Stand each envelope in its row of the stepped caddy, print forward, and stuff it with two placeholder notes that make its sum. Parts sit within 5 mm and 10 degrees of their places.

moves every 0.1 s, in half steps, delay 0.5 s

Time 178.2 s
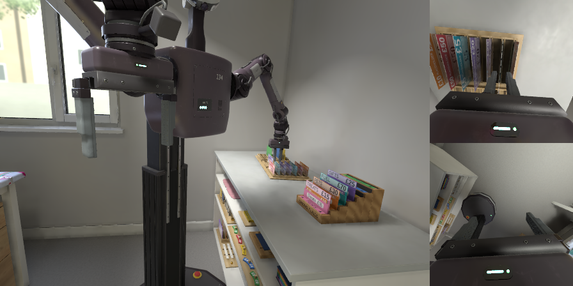C511 R472517327500600500437500422110e407430363 L596582559500600500400500501020e556449541

hold
hold
hold
hold
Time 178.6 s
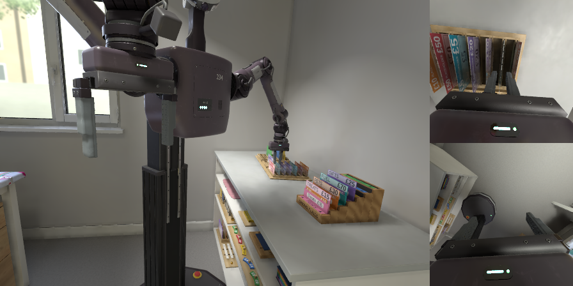C511 R472517328500600500437500422110e407430363 L596585559500600500400500500020e557451542

hold
hold
hold
L498486499
L499470497
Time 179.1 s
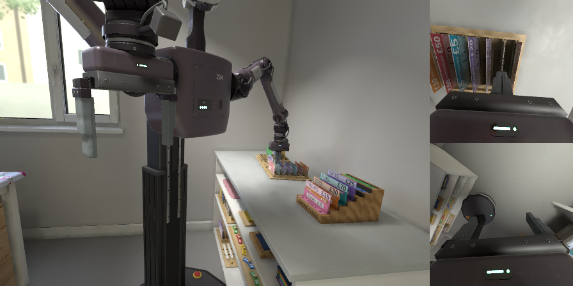C511 R472517328500600500437500422110e407430363 L596585559500600500400500501000e557451542

L500444491
L503424479
L509422453
L514432429
L521444415500498500500
